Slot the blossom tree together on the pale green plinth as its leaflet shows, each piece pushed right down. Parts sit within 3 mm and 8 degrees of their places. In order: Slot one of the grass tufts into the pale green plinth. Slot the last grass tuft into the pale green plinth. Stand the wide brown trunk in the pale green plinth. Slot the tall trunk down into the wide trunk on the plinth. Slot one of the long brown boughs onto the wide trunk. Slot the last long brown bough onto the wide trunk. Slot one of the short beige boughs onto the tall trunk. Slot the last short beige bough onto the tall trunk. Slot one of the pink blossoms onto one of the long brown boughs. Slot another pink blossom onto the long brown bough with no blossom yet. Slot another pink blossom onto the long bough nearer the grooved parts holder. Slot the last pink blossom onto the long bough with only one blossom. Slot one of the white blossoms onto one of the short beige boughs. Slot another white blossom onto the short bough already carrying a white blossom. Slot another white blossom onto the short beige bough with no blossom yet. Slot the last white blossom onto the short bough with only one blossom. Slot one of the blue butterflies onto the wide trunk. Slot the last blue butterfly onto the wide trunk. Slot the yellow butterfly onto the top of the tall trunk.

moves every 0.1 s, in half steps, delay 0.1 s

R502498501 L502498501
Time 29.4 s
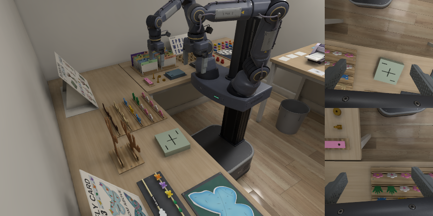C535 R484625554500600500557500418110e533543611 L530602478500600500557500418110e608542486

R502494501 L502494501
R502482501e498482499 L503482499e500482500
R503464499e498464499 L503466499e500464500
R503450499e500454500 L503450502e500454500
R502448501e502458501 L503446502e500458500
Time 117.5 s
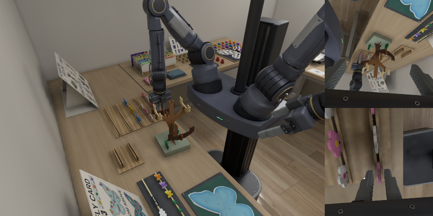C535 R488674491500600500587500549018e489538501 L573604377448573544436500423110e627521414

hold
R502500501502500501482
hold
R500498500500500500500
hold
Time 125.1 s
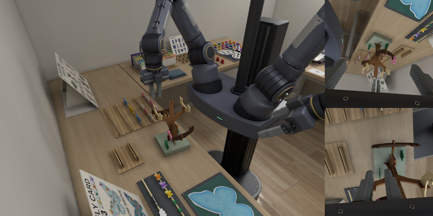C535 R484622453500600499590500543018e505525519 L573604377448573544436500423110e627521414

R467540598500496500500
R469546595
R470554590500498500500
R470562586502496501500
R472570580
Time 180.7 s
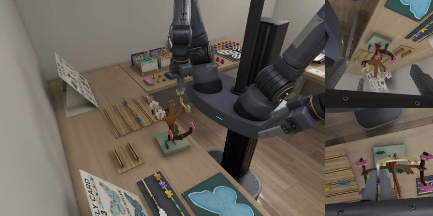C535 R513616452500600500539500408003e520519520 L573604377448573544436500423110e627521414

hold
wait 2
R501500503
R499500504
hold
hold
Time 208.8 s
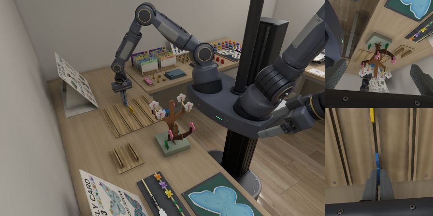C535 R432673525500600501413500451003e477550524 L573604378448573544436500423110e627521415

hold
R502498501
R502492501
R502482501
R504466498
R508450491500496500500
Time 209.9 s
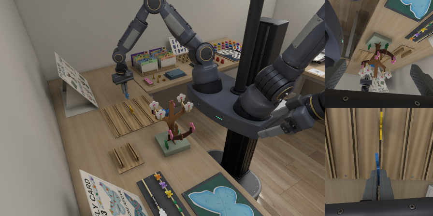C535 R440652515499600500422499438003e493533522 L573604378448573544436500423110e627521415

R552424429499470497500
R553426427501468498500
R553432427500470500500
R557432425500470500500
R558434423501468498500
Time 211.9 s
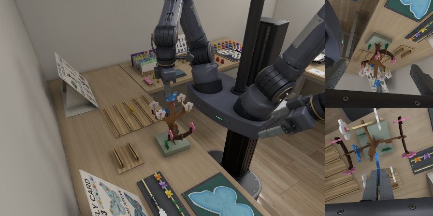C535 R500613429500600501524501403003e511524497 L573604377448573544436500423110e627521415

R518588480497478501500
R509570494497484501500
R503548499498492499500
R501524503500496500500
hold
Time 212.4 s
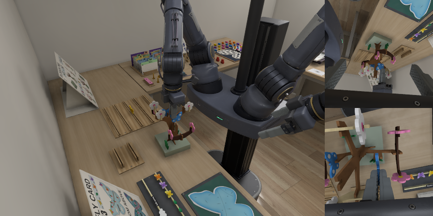C535 R503632424500600500538500407003e508529488 L573604377448573544436500423110e627521415

hold
hold
hold
hold
R498498506
hold
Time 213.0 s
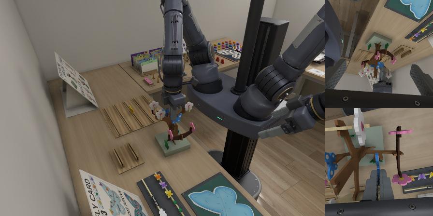C535 R503632424500600500539500408003e508529488 L573604377448573544436500423110e627521415

R499498504
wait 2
R503498502
R504498501497502501500
R504504501
R502512504
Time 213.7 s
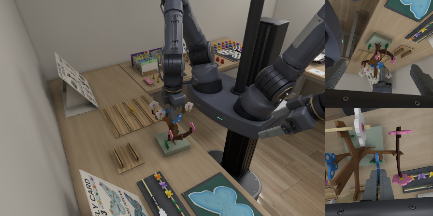C535 R504632424499600499538500407003e509528489 L573604377448573544436500423110e627521415

R501516503
R501516503
R501518503
R501520503
R501518503
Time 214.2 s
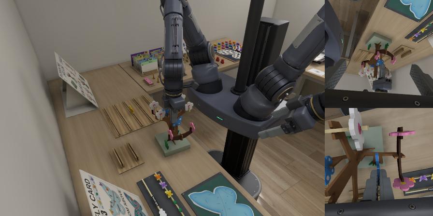C535 R504637424499600499538500407003e508530486 L573604377448573544436500423110e627521415

R501516503
R501510503
hold
R499500504
hold
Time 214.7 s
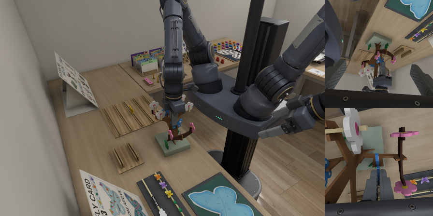C535 R504639424499600499538499407003e507531485 L573604377448573544436500423110e627521415

hold
R501500503500500500515
hold
hold
hold
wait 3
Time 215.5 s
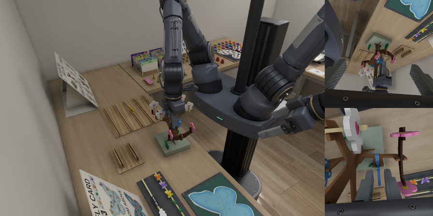C535 R504640424500600499538499407018e507531485 L573604377448573544436500423110e627521415

R501486503
R501468503500498500500
R499440504500490500500
R496416507500482500500
R488402518500472500500
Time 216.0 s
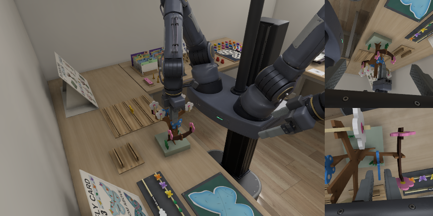C535 R503631425500600499542500409018e509527491 L573604377448573544436500423110e627521415

R480398530500466500500
R465412549500462500500
R453436567500460500500
R444468578501460498500
R441494583501460498500
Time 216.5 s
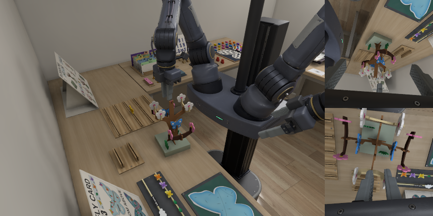C535 R495609436500600499569499428018e510523510 L573604377448573544436500423110e627521414

R441516583502460501500
R442530581501460503500
R447540578500460500500
R448546576500460500500
R447552573502460501500
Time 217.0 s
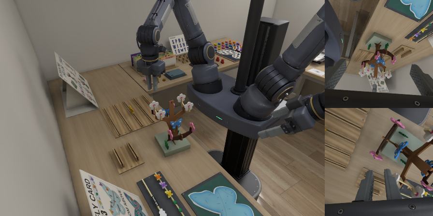C535 R480616457501600499590499457018e509523522 L573604377448573544436500423110e627521414

R451554568502460501500
R453558567500460500500
R453560567500460500500
R454562566499460502500
R454566566499460502500
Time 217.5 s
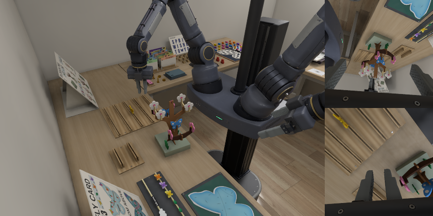C535 R466631474501600500600499492018e503527525 L573604377448573544436500423110e627521414

R454568566502460501500
R456570564502460501500
R456576564499460502500
R457580562499462502500
R461578556499464502500
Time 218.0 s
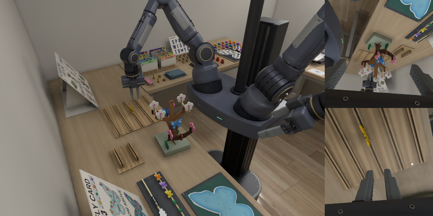C535 R454651491501600499596500528018e491536528 L573604377448573544436500423110e627521414

R464578551502466501500
R473566537502474501500
R486546522499486502500
R495524511499494502500
hold
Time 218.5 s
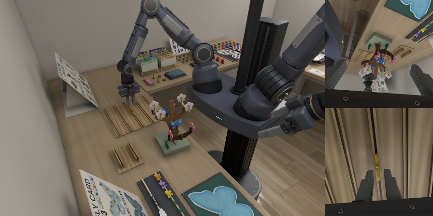C535 R447668501500600500587500549018e481546530 L573604378448573544436500423110e627521415

hold
R501498498
hold
R500508500
R496522499
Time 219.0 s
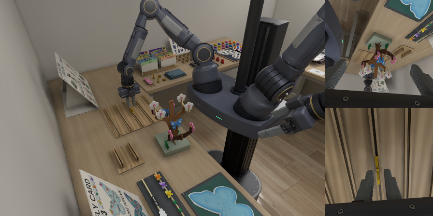C535 R447668501500600500587500549018e481546530 L573604378448573544436500423110e627521415

R497530498
R500528500
R502518501
hold
hold
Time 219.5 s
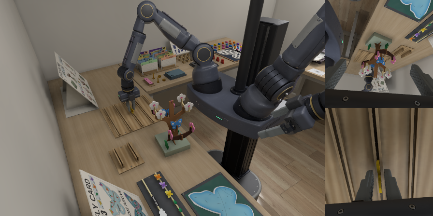C535 R446674500500600500587500549018e477550528 L573604377448573544436500423110e627521415

R502498501500500500482
hold
hold
hold
hold
hold
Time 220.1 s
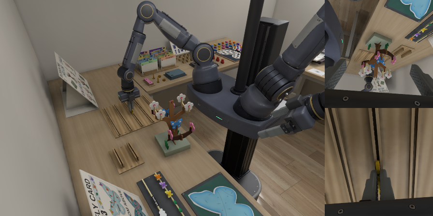C535 R446674500500600500587500549004e477550528 L573604378448573544436500423110e627521415

hold
R502494501
R502486501
R504472498
R506458494
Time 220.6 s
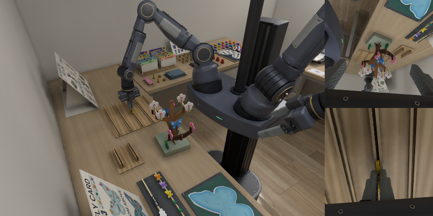C535 R446672500500600500587500549003e479548529 L573604378448573544436500423110e627521415

R519442482500502500500
R533430464
R545424450500504500500
R551424445
R556426441500504500500
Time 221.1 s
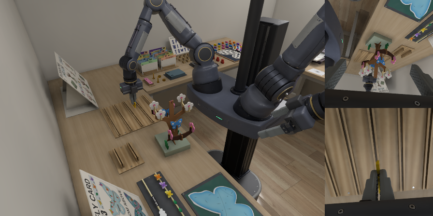C535 R455654490500600500588500547003e490536528 L573604377448573544436500423110e627521415

R558428437
R557432439500504500500
R557432439
R559432436501504498500
R559436436
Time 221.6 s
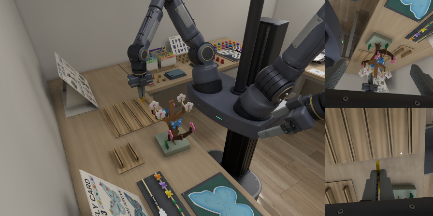C535 R470636474499600500590500544003e502527525 L573604377448573544436500423110e627521414

R558436433498504499500
R561436432
R561438432500504500500
R561440432
R564444432500502500500e501498477
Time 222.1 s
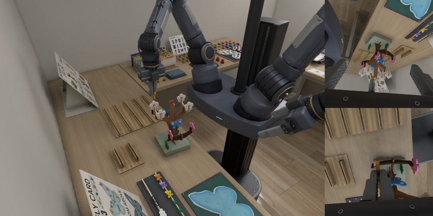C535 R485619456499600500591501541003e507524521 L573604377448573544436500423110e627521414

R564446432498502499500
R561454432498504499500
R559464436
R547482450500502500500
R530500469
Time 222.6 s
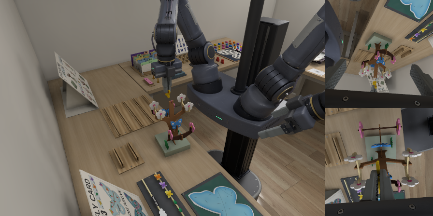C535 R500609439499600500592501539003e507524512 L573604377448573544436500423110e627521414

R514508485
R504504498
hold
hold
R501500506498500499500
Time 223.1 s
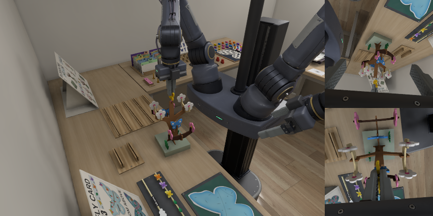C535 R502610437500600500592500539003e506525510 L573604377448573544436500423110e627521414

R500502507
R501506506498500499500
R502512504
R502516504
R501516503
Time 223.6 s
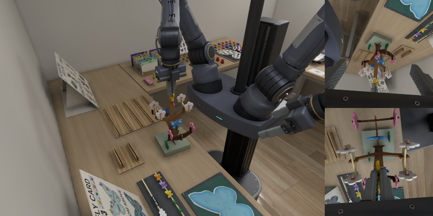C535 R502613437500600499592500539003e506525510 L573604377448573544436500423110e627521414

R499518502
R500520500
R502520501
R502516501
R502510501
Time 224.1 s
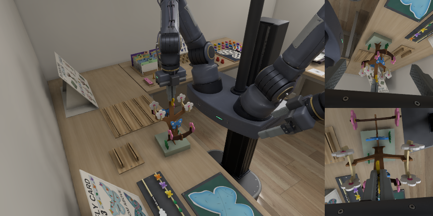C535 R502618437500600499592500539003e504526508 L573604377448573544436500423110e627521414

hold
R501502503
hold
R501502503500500500515
hold
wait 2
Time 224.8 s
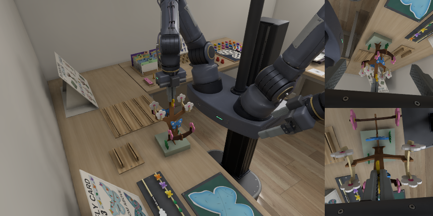C535 R502618437500600499592500539014e504526508 L573604377448573544436500423110e627521414

hold
hold
R501496503
R501484503
R499470504
R489456517
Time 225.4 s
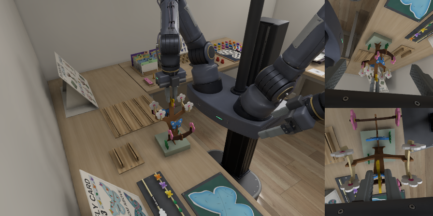C535 R502616437500600499592500539018e505525509 L573604377448573544436500423110e627521414

R476450532500500500540
R455460554500500500540
R442480570500500500540
R436494580501500498540
R436500580503500499540
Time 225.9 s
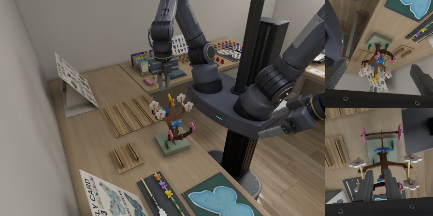C535 R492608448500600499592500539022e509523522 L573604377448573544436500423110e627521414

R441504571502500501540
R449504563
R462504547
R475504531
R489502517
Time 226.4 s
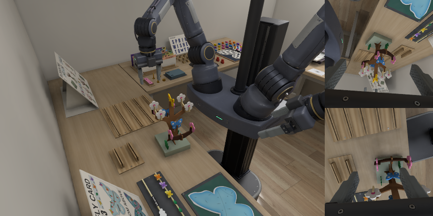C535 R479609464501600500592500539069e512522529 L573604377448573544436500423110e627521414

hold
R502498501
hold
hold
hold
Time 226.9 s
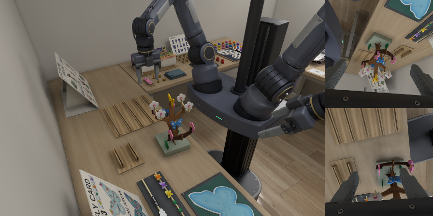C535 R478609465500600500592500539069e512522529 L573604377448573544436500423110e627521414

hold
R502500501
hold
hold
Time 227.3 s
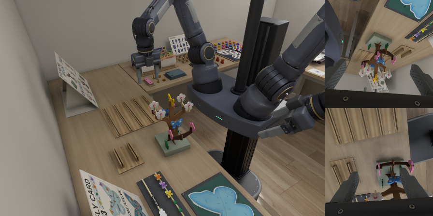C535 R478609465500600500592500539069e512522529 L573604377448573544436500423110e627521414

hold
hold
hold
hold
hold
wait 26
done
